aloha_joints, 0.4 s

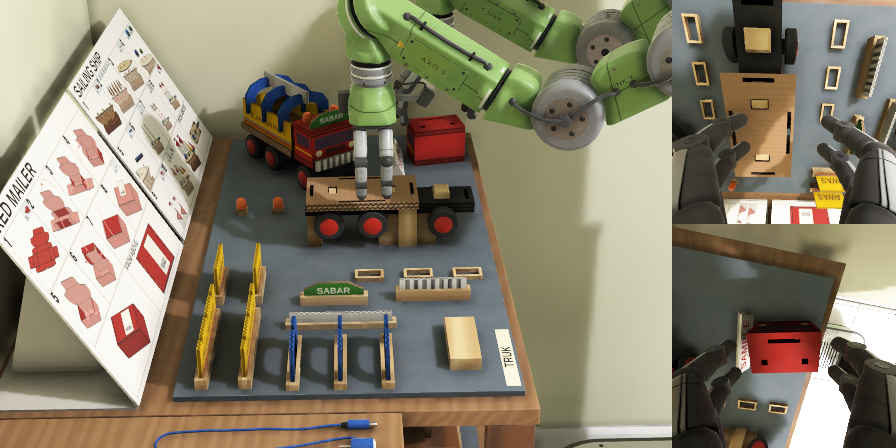R joints 17 -18 54 80 70 -159 -139, 432 -307 97, 0 0 -100, -98 -20 0, 106, tips 18 -61 146, 18 61 146, -18 61 146, -18 -60 146. L joints -20 23 23 73 105 165 34, 550 31 131, 0 0 -100, 0 100 0, 82, tips 18 49 146, 18 -49 147, -18 -48 146, -18 49 147. Torso joints 752. Base. Camera 578 1554 833, 2 -89 -46, -100 -1 -3
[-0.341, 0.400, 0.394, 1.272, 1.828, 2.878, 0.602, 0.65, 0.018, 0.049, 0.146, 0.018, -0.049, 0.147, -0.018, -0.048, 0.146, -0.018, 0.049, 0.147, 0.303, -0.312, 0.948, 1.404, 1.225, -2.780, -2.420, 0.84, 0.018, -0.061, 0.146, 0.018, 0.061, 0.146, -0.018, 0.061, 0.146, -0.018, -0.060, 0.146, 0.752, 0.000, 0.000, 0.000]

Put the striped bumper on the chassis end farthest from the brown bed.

[-0.192, 0.022, 0.762, 1.278, 1.827, 2.879, 0.442, 0.44, 0.018, 0.039, 0.146, 0.018, -0.029, 0.147, -0.018, -0.029, 0.146, -0.018, 0.029, 0.147, 0.302, -0.309, 0.945, 1.404, 1.223, -2.779, -2.421, 0.84, 0.018, -0.061, 0.146, 0.018, 0.061, 0.146, -0.018, 0.061, 0.146, -0.018, -0.060, 0.146, 0.752, 0.000, 0.000, 0.000]
